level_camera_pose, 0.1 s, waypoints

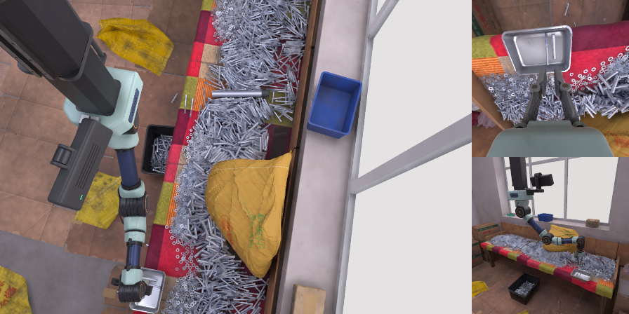R -357 1687 -143, 0 100 0, 22 0 98, 14. Base. Camera 1835, 0 97 22, 100 0 0
R411922214500600500522500598014 B500500500

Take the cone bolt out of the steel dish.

R411931214500600500523500597014
